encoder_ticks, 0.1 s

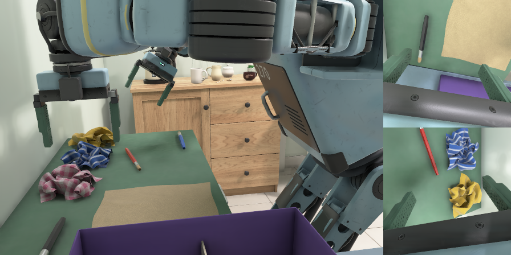R joints 103 70 -79 139 62 -64 -31, 450 -216 965, 52 30 -80, 80 16 58, 110. L joints 119 45 -89 92 93 -93 -41, 547 259 975, 0 0 -100, -100 -2 0, 110. Torso joints 416. Base. Camera 404 849 1153, -9 -96 -28, -99 11 -4
3217,2840,1146,3625,2748,1318,1696,110,3405,2558,1033,3096,3104,990,1578,110,416,0,0,2048

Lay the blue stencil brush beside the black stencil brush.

3214,2836,1132,3628,2824,1218,1734,110,3405,2558,1033,3096,3104,990,1578,110,416,0,0,2048
